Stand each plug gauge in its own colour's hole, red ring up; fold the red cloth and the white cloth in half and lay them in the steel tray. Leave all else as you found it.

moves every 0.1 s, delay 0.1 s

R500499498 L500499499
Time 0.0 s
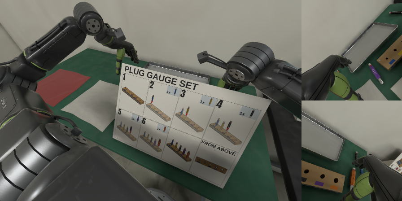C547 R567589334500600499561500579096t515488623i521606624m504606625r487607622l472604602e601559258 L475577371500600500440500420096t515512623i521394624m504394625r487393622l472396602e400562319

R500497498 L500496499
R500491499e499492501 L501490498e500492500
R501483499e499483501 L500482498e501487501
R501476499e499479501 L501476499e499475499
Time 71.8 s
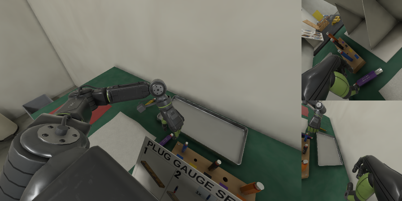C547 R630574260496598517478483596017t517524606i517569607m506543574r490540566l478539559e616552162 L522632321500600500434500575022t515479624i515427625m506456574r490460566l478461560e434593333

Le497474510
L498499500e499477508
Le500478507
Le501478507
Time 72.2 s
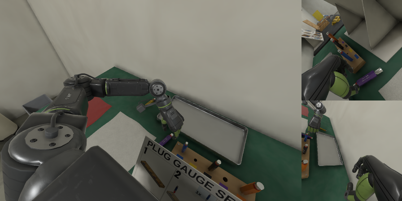C547 R630574260496598517478483596017t517524606i517569607m506543574r490540566l478539559e616552162 L521632321500600500434500575022t515479624i515427625m506456574r490460566l478461560e433582338

Le502477507
Le503478506
L499499499e503479505
Le505478505
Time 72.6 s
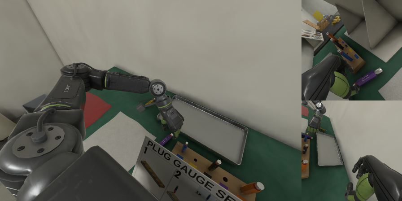C547 R630574260496598517478483596017t517524606i517569607m506543574r490540566l478539559e616552162 L521632321501600500434500575022t515479624i515427625m506456574r490460566l478461560e434572341

Le507477505
Le507478504
Le505485502
hold
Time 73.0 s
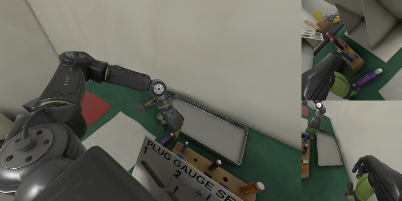C547 R630574260496598517478483596017t517524606i517569607m506543574r490540566l478539559e616552163 L522632321501600500434500575022t515479624i515427625m506456574r490460566l478461560e436562343

hold
L498500500
hold
hold
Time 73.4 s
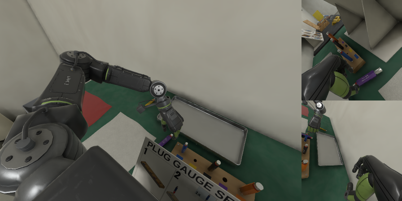C547 R630575260496598517478483596017t517524606i517569607m506543574r490540566l478539559e615552162 L521633321501600500434500575022t515479624i515427625m506456574r490460566l478461560e437561343

L500508500
L500520502
L500525503500499501500e509509502
L500523502e509507502
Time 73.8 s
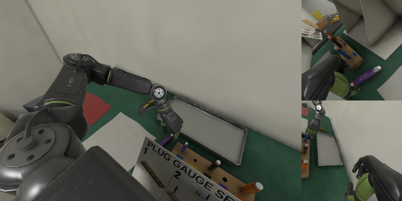C547 R630575260496598517478483596017t517524606i517569607m506543574r490540566l478539559e616552162 L522639322500600500434500575022t515479624i515427625m506456574r490460566l478461560e438563343

L500518501500500500500
L499515500
L499510500
hold
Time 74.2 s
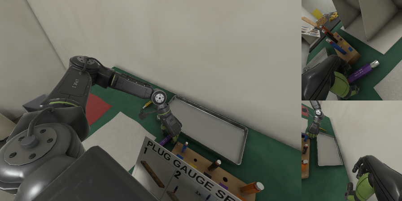C547 R630574260496598517478483596017t517524606i517569607m506543574r490540566l478539559e616552162 L522646322500600500433500574022t515479624i515427625m506456574r490460566l478461560e441566343

hold
hold
R499499500 L498500500t500494500i500504500
L498498500
L498497500t500494500
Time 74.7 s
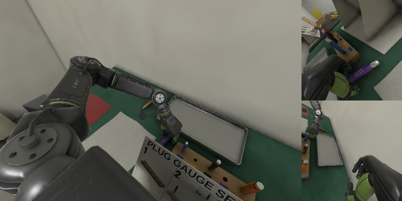C547 R630574260496598517478483596017t517524606i517569607m506543574r490540566l478539559e616552163 L522646322500600500433500574022t515479625i515428625m506456574r490460566l478461560e441566344

Lt500495500i500504500
Lt500496500i500504500
Lt500496500i500504500
Lt500496500i500504500
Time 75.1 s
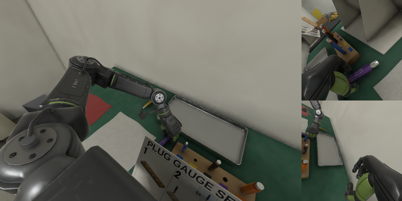C547 R630574260496598517478483596017t517524606i517569607m506543574r490540566l478539559e616552162 L522646322500600500433500574013t515473625i515432625m506457574r490460566l478461560e440566343

Lt500496500i500504500
Lt500498499i500502499
Lt500494498i500506498m500500499r500500499l501500499
L499498499t501490497i501510497m500500497r500500497l501500497
L498490499i501509498
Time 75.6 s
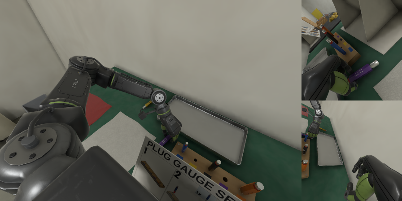C547 R630574260496598517478483596017t517524606i517569607m506543574r490540566l478539559e616552162 L522646322500600500433500574009t515469624i515435625m506456574r490460565l479461559e440566343

L497481498t501491498m500500497r500500497l501500497
L495478496t500492498i501507498m500500497r500500497l501499497
L494478494m500500497
L492479494t500493498m500500497r500500497l500500498e491489498
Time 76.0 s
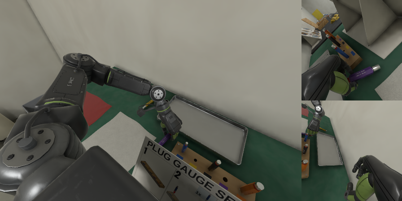C547 R630574260496598517478483596017t517524606i517569607m506543574r490540566l478539559e616552162 L521638321500600500433500574008t515469624i515436625m506456570r490460561l479460555e438563343

L491480493t501493498m500500497l500500498e492488498
L490481492m500500497r500499497
L490483491i501506498m500500497l500499499
L493489494m500499498l500499499
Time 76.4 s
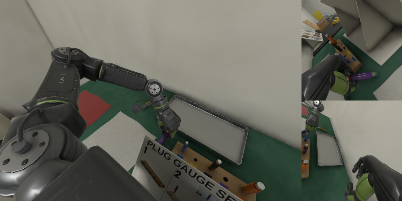C547 R630573260496598517478483596017t517524606i517569607m506543574r490540566l478539559e616552162 L517629318500600500433500574008t515469624i515436625m507456566r490459558l479460553e433558342

Lr499499499
hold
hold
L503483496500504499500t500492498i501509498r500499500
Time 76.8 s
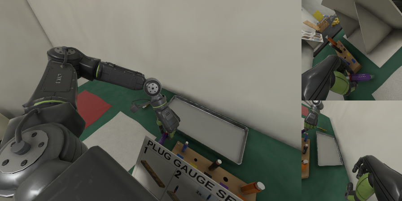C547 R630574260496598517478483596017t517524606i517569607m506543574r490540566l478539559e616552163 L516628317500600500433500574009t515469624i515435625m507455564r490458557l479459552e431557341

L507468490500508498500t501485496i502515496
L513467484501511498500t502481494i503519494
L519475478501512498500m500500499r500499499l500499499
L526484472500514498500t502481494i503519494e537492510
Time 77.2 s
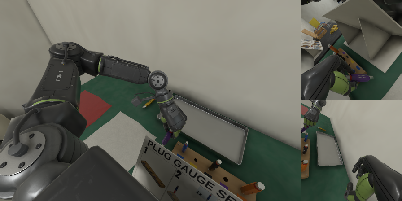C547 R630573260496598517478483596017t517524606i517569607m506543574r490540566l478539559e616552163 L521616312503600501443501582008t515468624i515436625m507455564r490458557l478459552e435554342

L531492467500516498500e547494510
L534496465501517497500t502481493r500500499e556496506
L535498463500517497500e558501502
L536498462500517497500e558503498
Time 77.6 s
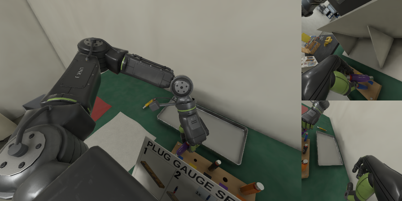C547 R630575260496599517478483596017t517524606i517569607m506543574r490540566l478539559e615552162 L533614299505600501462501593008t515468624i515436625m507455563r490457556l478458551e455552345

L536498461500518497500e560505493
L536499462500518497500e559507488
L536498463500517496500e558506482
L534499467501516496500e551507480
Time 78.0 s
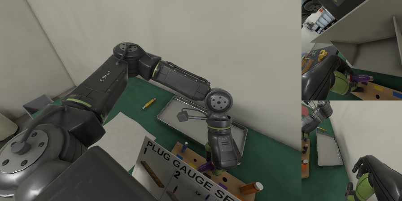C547 R630575260496598517478483596017t517524606i517569607m506543574r490540566l478539559e615552162 L550614282509600499489502599007t515468624i515436625m507455563r490457556l478458551e481555342

L532499471501516497500e547508477
L529500479500514497500e540507477
L526502488500512498500
L523503499500510498500
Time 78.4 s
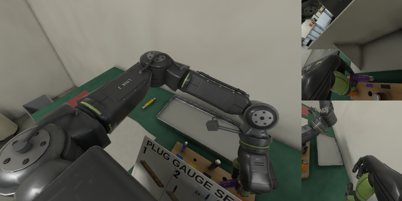C547 R630574260496598517478483596017t517524606i517569607m506543574r490540566l478539559e615552163 L566614269513599497515501599007t515468624i515436625m507455563r490457556l478458551e502557333

L520504507500508498500
L517505514500506498500
L514505517500505499500
L507503512500503499500
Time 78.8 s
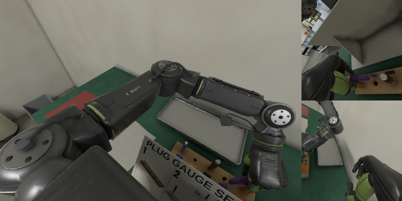C547 R629574261496598517478483596017t517524606i517569607m506543574r490540566l478539559e615552163 L576617273514599495527501596007t515468624i515436625m507455563r490457556l478458551e510561327

hold
hold
hold
L501503501501500505500
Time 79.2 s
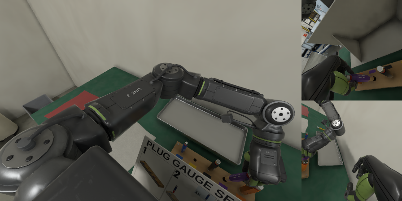C547 R629574260496598517478483596017t517524606i517569607m506543574r490540566l478539559e615552163 L577618275515599494528501596007t515468624i515436625m507455563r490457556l478458551e511563326

L504506501501499509500e515512484
L504505500500499507500
L503503500500500503500
L501501499
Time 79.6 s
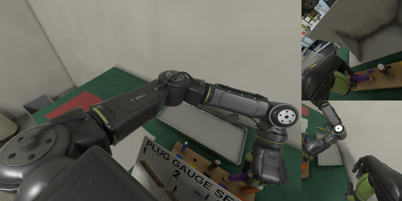C547 R629575260496598517478483596017t517524606i517569607m506543574r490540566l478539559e615552163 L578620276505600495527504596007t515468624i515436625m507455563r490457556l478458551e515566321

L500500499500500499500
L497499500499500496500
L493498501498500493500
L488498503497500489500
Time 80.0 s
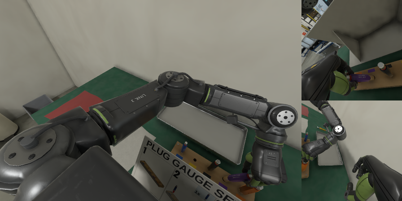C547 R629574260496598517478483596017t517524606i517569607m506543574r490540566l478539559e615552163 L579621275507600494528503596007t515468624i515436625m507455563r490457556l478458551e515567321

L485499504496500487500
L484499504495500486500
L485500504495500486500
L488501503497500489500
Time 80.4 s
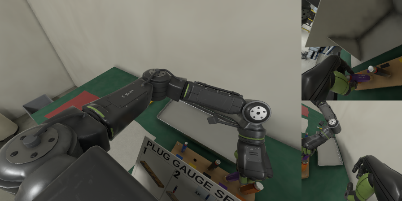C547 R629574260496598517478483596017t517524606i517569607m506543574r490540566l478539559e615552162 L574621277525596489529504596007t515468624i515436625m507455563r490457556l478458551e503570331

L491502501498500492500
L495501500
L498500500499500499500
hold
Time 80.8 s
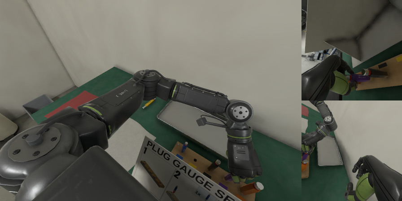C547 R630574260496598517478483596017t517524606i517569607m506543574r490540566l478539559e615552162 L572622277537592486529503596007t515468624i515436625m507455563r490457556l478458551e495574335

L498498500
L498499500
L498503501
L497507501
Lt501482494i503520493
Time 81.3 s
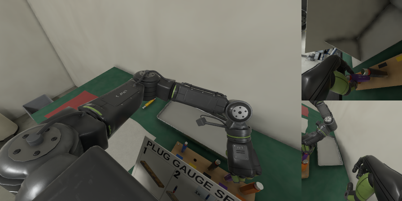C547 R630574260496598517478483596017t517524606i517569607m506543574r490540566l478539559e615552162 L571623278537592485529504596007t515468624i515436625m507455563r490457556l478458551e495575335

L499500500
hold
hold
Lt501486496i503515495
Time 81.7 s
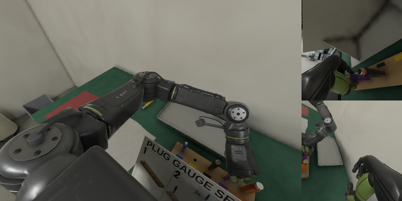C547 R630574260496598517478483596017t517524606i517569607m506543574r490540566l478539559e615552162 L571624278537592485529504596007t515468624i515436625m507455563r490457556l478458551e495576335

Lt500495499i501505499
Lt500501500i500499500
Lt500503500i499497500
Lt500504500i499495500
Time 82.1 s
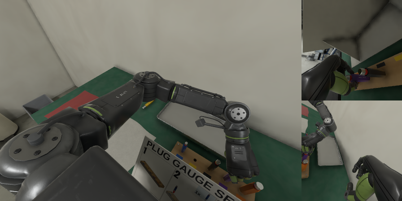C547 R630574260496598517478483596017t517524606i517569607m506543574r490540566l478539559e615552162 L571624278537592485529504596010t515470624i515435626m507455563r490457556l478458551e495576335

Lt500510500i500491500m500500502r500500503l500502504
Lt500508500i500494500m500501507r500501504l500501503
Lm500501509r500502507l501502506
Ll500500503
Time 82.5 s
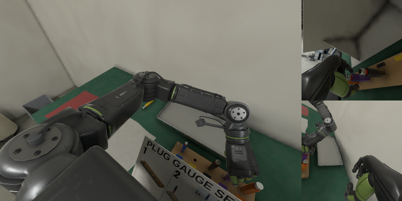C547 R630574260496598517478483596017t517524606i517569607m506543574r490540566l478539559e615552162 L571624278537592485529504596022t514479624i515427625m507456568r490458559l478460554e495576335

Lm500500504r500500503l500500503
Lr500500502l500500502
L498497500r500500502
L498495500m499500501
L497487500r500501501l501500501
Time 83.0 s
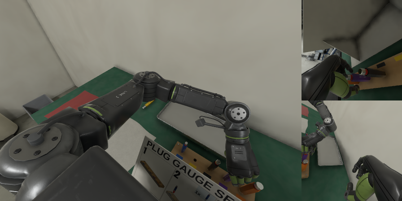C547 R630574260496598517478483596017t517524606i517569607m506543574r490540566l478539559e615552162 L571624278537592485529504596023t514480624i515427625m507457573r490459564l478460558e495576335

L496479500m500500501
L496472501
L496472501e501483503
L496482500
